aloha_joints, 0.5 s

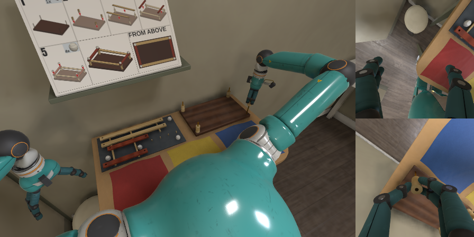R joints 73 128 -64 99 -61 74 52, 355 -580 117, 1 2 -100, -51 86 2, 10, tips 0 -13 145, 12 15 146, -12 13 146. L joints 104 114 -55 134 -61 94 -20, 332 329 184, 0 -1 -100, 34 -94 1, 126, tips 0 75 145, 12 -74 147, -12 -74 147. Torso joints 379. Base. Camera -74 147 719, 61 -38 -69, -55 -84 -3
[1.823, 1.992, -0.952, 2.343, -1.072, 1.639, -0.354, 1.00, 0.000, 0.075, 0.145, 0.012, -0.074, 0.147, -0.012, -0.074, 0.147, 1.270, 2.234, -1.124, 1.732, -1.058, 1.287, 0.903, 0.08, 0.000, -0.013, 0.145, 0.012, 0.015, 0.146, -0.012, 0.013, 0.146, 0.379, 0.000, 0.000, 0.000]

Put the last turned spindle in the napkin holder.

[1.823, 1.992, -0.952, 2.343, -1.072, 1.639, -0.354, 1.00, 0.000, 0.075, 0.145, 0.012, -0.074, 0.147, -0.012, -0.074, 0.147, 1.264, 2.229, -1.134, 1.737, -1.061, 1.269, 0.904, 0.00, 0.000, -0.007, 0.143, 0.012, 0.008, 0.144, -0.012, 0.011, 0.146, 0.379, 0.000, 0.000, 0.000]
